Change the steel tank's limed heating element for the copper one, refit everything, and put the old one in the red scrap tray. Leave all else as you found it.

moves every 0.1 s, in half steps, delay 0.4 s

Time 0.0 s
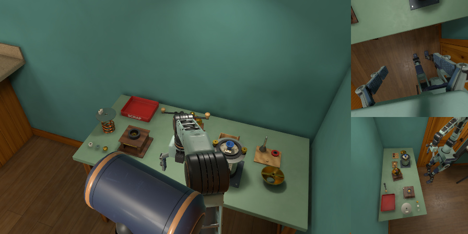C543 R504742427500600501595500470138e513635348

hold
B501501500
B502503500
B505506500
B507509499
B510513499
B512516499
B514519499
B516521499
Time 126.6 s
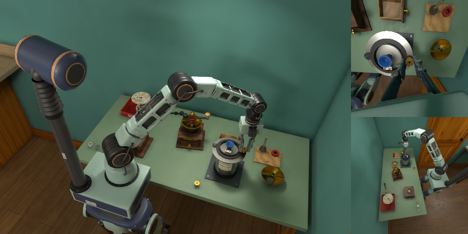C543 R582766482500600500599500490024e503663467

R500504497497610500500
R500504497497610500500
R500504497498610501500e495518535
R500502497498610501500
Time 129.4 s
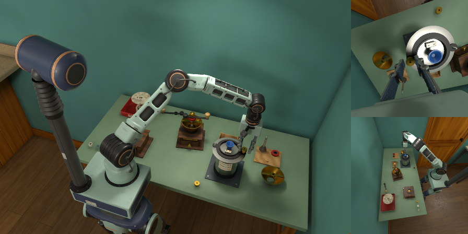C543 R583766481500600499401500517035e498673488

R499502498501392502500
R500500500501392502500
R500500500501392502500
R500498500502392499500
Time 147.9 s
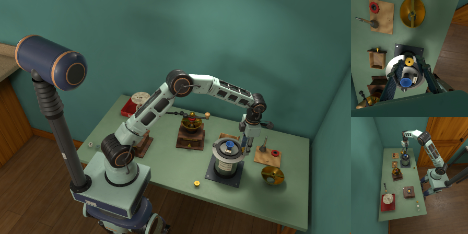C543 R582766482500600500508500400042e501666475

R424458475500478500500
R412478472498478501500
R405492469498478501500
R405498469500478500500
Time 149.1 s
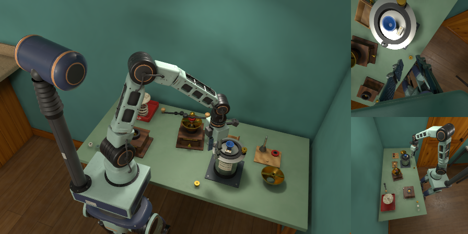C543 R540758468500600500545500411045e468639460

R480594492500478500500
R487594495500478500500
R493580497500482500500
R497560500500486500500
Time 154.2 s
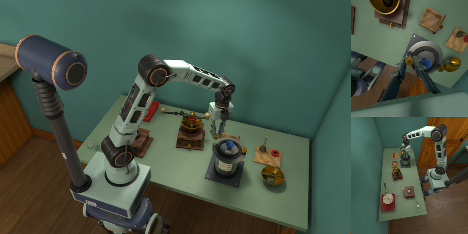C543 R549754494500600500594500533024e478644463

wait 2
R500502500
R500506500
R500510500
R500510500
R500510500
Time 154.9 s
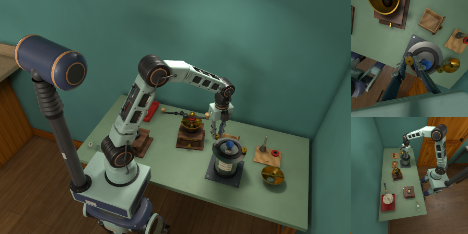C543 R549754494500600500594500533024e478644463

R498510501
R498510501
R500510500
R500510500
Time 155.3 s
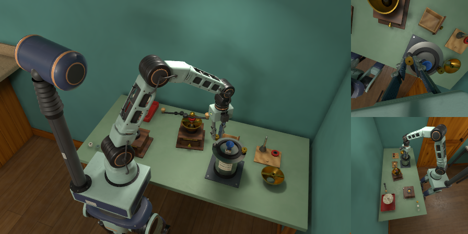C543 R549756494500600500594500533024e479644463

R500510500
R499510498
R499510498
R500510500
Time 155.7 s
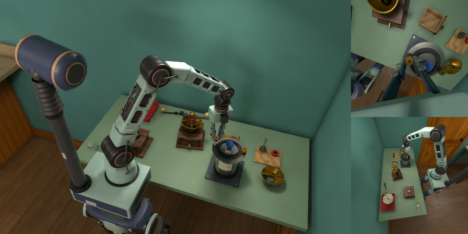C543 R549759494500600500594500533024e480645464

R501510502
R500510500
R500510500
R500510500
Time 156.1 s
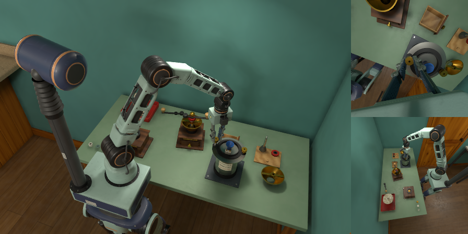C543 R549761494500600500594500533024e481645464

R500510500
R500510500
R500510500
R500506500
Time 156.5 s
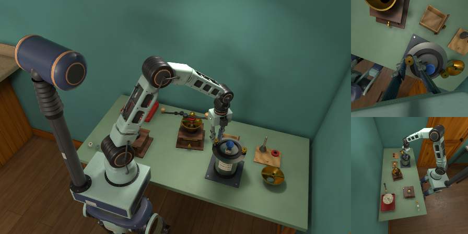C543 R549763494500600500594500533024e482646465

hold
hold
R501506502500516500500
R501504502498536501500e495504518
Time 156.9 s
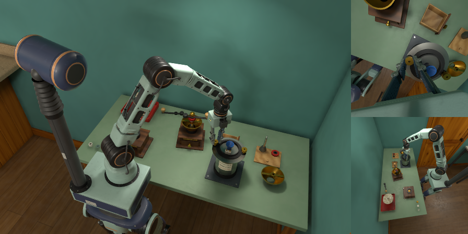C543 R549765494500600500594500533024e482647465

R501504502497566500500
R501504502497594500500
R503504500500608500500
R503504500499610498500
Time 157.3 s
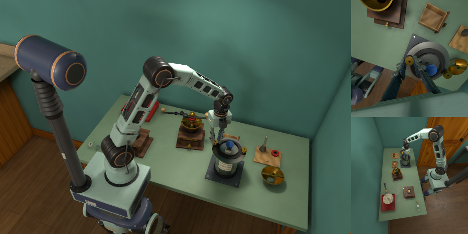C543 R549765494500600500597500525024e482647465

R503504500497610500500
R503504500499610498500
R503504500499610498500
R503504500499610498500
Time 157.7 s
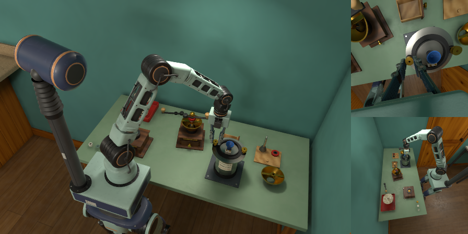C543 R549765494500600500587500450024e480647471

R503504500497612500500
R504504499497612500500
R504504499499610498500
R503502498499608498500
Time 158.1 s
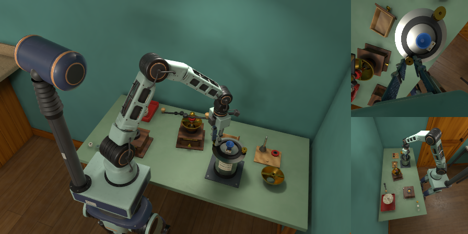C543 R548765494500600500534500406024e478648475

R503502498497610500500
R503502498496610498500e484518540
R503502498496610498500
R503502498497610500500
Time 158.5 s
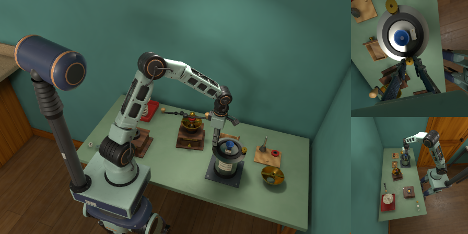C543 R548765494499600501445500416024e475651482

R503502498499610498500
R503502498499610498500
R503502498497610500500
R503502498497602500500
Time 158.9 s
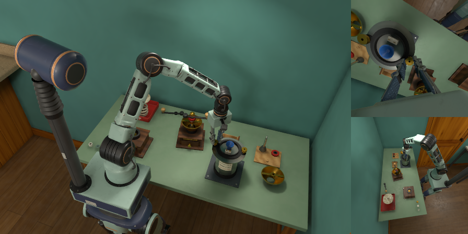C543 R548765494500600500404500472024e473653488

R503500498497566500500
hold
hold
hold
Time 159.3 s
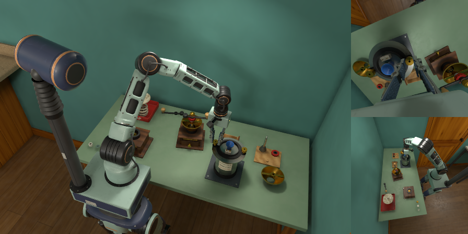C543 R548766494499600501413499550024e470657495

R503502498499490498510e498502504
R504502499499474498500
R504502499499440498500
R500500500500408500500
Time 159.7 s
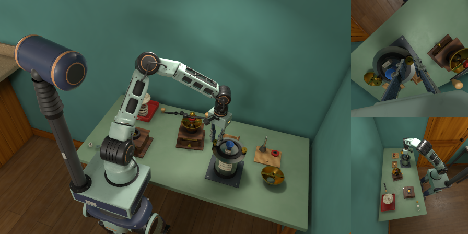C543 R548766494499600500424499565024e469660498

R499498498501394502500
R500500500501392502500
R500500500500392500500
R498500501500390500500
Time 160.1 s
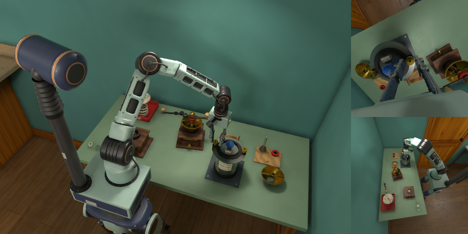C543 R549766494500600500404500528035e470657495

R500500500501392502500
R500500500501392502500
R500500500501392502500
R498500501501392502500e509490474
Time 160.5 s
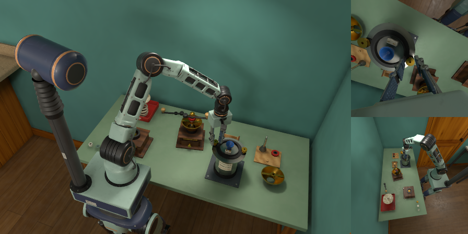C543 R549766494500600500409500459035e473654489

R500500500503392500500
R500500500503392500500
R499500498500390500500
R498500501500390500500
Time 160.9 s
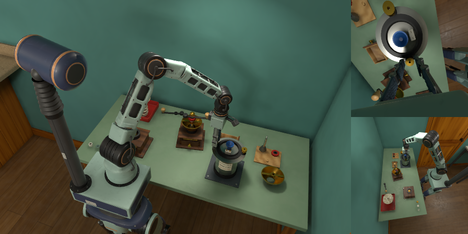C543 R549766494500600500467500405035e476650482

R498500501501392502500
R502500499501392502500
R502500499500390500500
R500500500502392499500
